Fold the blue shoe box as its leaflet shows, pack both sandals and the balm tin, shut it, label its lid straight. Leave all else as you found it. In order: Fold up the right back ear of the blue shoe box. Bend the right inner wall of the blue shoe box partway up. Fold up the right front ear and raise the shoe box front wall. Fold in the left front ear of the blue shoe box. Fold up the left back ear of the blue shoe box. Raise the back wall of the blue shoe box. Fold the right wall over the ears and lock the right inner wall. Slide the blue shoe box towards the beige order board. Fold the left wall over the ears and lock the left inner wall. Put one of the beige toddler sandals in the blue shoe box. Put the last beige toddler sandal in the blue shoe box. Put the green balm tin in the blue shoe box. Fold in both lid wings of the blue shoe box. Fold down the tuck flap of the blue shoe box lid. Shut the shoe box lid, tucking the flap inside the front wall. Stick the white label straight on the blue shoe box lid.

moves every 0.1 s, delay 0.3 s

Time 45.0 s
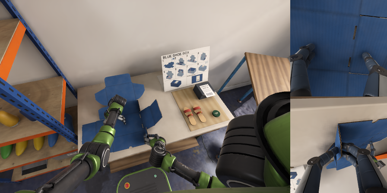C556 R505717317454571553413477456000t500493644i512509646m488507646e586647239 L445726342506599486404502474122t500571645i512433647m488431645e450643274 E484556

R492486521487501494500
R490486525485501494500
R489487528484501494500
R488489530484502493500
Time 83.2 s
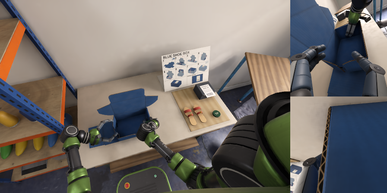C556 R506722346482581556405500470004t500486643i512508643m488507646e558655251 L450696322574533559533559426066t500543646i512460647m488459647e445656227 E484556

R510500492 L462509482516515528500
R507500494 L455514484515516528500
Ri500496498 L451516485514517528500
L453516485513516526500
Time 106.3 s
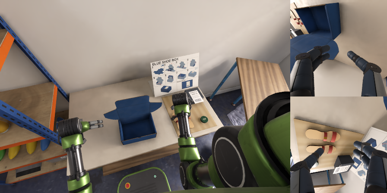C556 R558706355499592539445467576076t500453646i512546647m488545647e551656258 L429686323540580544411546498044t500531645i512470646m488470646e447656219 E484556

hold
hold
hold
hold
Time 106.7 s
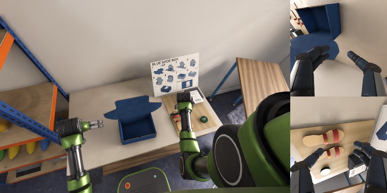C556 R561716357503593536469467589076t500453646i512546647m488545647e551656266 L428686323540580544411546497044t500531645i512470646m488470646e447656219 E484556

hold
L501500499
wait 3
R500513500495500498500i500499500
R499526501489499496500t500505500i500496500m500497500
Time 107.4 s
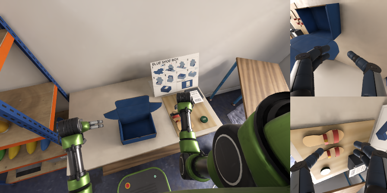C556 R561716357503593536469467589076t500453646i512546647m488545647e551656266 L429686323540580544411546497044t500531645i512470646m488470646e447656219 E484556

R499537502485499495500t500502500i500498500m500498500
R498538502484500495500t500505500i500496500m500496500
R499536501484501496500t500499500i500501500m500500499
R499530501486501496500t500499500i500501500m500501500
R500519500491501497500
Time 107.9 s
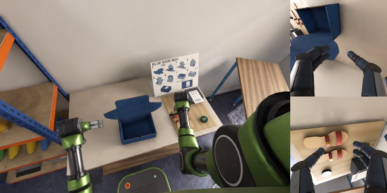C556 R561723358506596527467476592071t500455646i512544647m488544647e551655273 L429687323540580544411546497044t500531645i512470646m488470646e447656219 E484556

hold
hold
hold
hold
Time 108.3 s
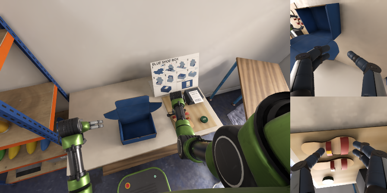C556 R561734358511599511468494594072t500455646i512544647m488544647e550652286 L429687323540580544411546497044t500531645i512470646m488470646e447656219 E484556

Rt500504500i500496500m500496500
Rt500505500i500495500m500495500
Rt500505500i500495500m500495500
Rt500505500i500495500m500495500
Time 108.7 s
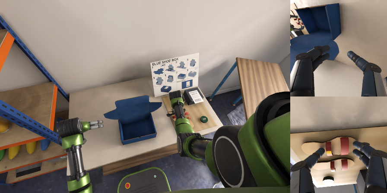C556 R561734358512599509468495595071t500455645i512544647m488544647e550651287 L429687323540580544411546497044t500531645i512470646m488470646e447656219 E484556

Rt500505500i500495500m500495500
Rt500505500i500495500m500495500
Rt500505500i500495500m500495500
Rt500505500i500495500m500495500
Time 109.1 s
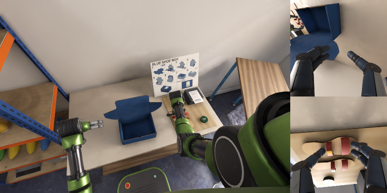C556 R561734358512599509468496595063t500458645i512538647m488538647e550651287 L429687323540580544411546497044t500531645i512470646m488470646e447656219 E484556

Rt500505500i500499500m500495500
Rt500505500i500501500m500499500
Rt500500501i500499500
Rt500506500i500494499m500495499
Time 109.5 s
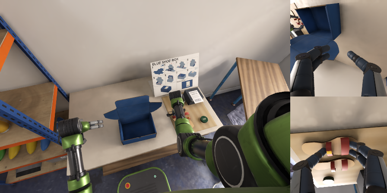C556 R561734358512599509468495595056t500461645i512534647m488534647e550651287 L429687323540580544411546497044t500531645i512470646m488470646e447656219 E484556

Rt500511498i500490498m500489498
Rt500516497i500487498m500486497
Ri500488498
Rt500516497i500488498m500487497
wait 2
R500494499504499502500
R500486498507499503500
R500471498513498504500
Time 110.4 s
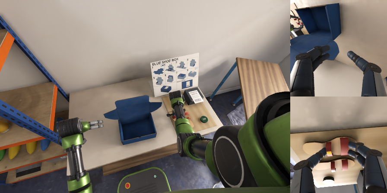C556 R561734358512599509468495595048t500464645i512531646m488530646e550651287 L429687323540580544411546497044t500531645i512470646m488470646e447656219 E484556

R501456496517495505500
R500439494518483504500
R495431491516471502500
R477439484510462498500
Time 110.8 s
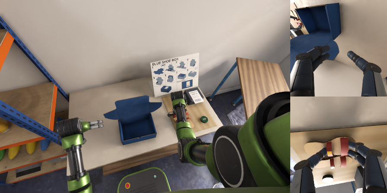C556 R561729357509598518467486593047t500466645i512530646m488530646e550653281 L429687323540580544411546497044t500531645i512470646m488470646e447656219 E484556

R457455475505460496500
R439476468500460495500
R431490465497461495500
R427498468496462495500
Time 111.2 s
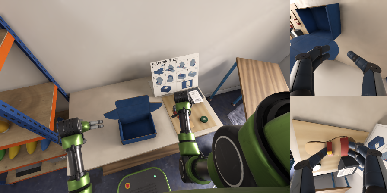C556 R557708355497594535440470574047t500466645i512530646m488530646e550656264 L429686323540580544411546497044t500531645i512470646m488470646e447656219 E484556

R425501473496463495500
R423501483496464494500
R421501492496464493500
R420501502495465492500
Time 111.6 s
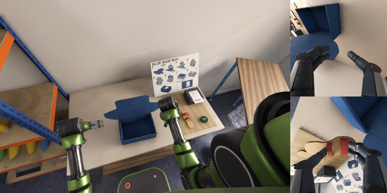C556 R534704344488595529411477540047t500466645i512530646m488529646e552656254 L429687323540580544411546497044t500531645i512470646m488470646e447656219 E484556

R419501507495467491500
R420501510495471491500
R425504509497476493500
R447522506498485496500
